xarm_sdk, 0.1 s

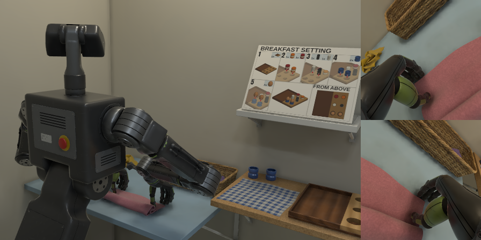R 398 -45 21, -2 1 -100, 100 -3 -2, 39, tips 15 20 124, 21 74 125, 4 74 126, -13 74 121, -28 77 109. L 404 185 19, -3 0 -100, -100 4 3, 39, tips 15 -20 124, 21 -74 125, 4 -74 126, -13 -74 122, -28 -76 109. Base. Camera -708 -872 707, 81 53 -23, 55 -83 2
right.set_servo_cartesian([398.2, -44.8, 20.9, -178.7, -0.6, 88.4])
right.set_gripper_position(346)
right.move_thumb(15.3, 20.1, 124.1)
right.move_index(20.8, 74.3, 125.4)
right.move_middle(3.9, 74.1, 125.5)
right.move_ring(-12.6, 74.2, 121.3)
right.move_little(-27.6, 76.7, 108.9)
left.set_servo_cartesian([404.4, 185.2, 18.6, 178.3, 0.2, -92.1])
left.set_gripper_position(348)
left.move_thumb(14.9, -19.9, 124.2)
left.move_index(20.9, -74.0, 125.3)
left.move_middle(4.0, -74.2, 125.7)
left.move_ring(-12.6, -74.0, 121.7)
left.move_little(-28.0, -75.9, 109.3)
base.move(0.0, 0.0, 0.0)

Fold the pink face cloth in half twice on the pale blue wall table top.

right.set_servo_cartesian([398.7, -45.3, 16.1, -178.7, -0.6, 88.3])
right.set_gripper_position(350)
right.move_thumb(15.2, 20.2, 124.1)
right.move_index(20.9, 75.1, 124.9)
right.move_middle(4.1, 74.6, 124.8)
right.move_ring(-12.5, 74.9, 121.4)
right.move_little(-27.5, 76.7, 108.9)
left.set_servo_cartesian([404.8, 184.7, 12.5, 178.3, 0.1, -92.1])
left.set_gripper_position(351)
left.move_thumb(14.8, -19.9, 124.1)
left.move_index(21.2, -74.2, 125.4)
left.move_ring(-12.5, -74.0, 121.6)
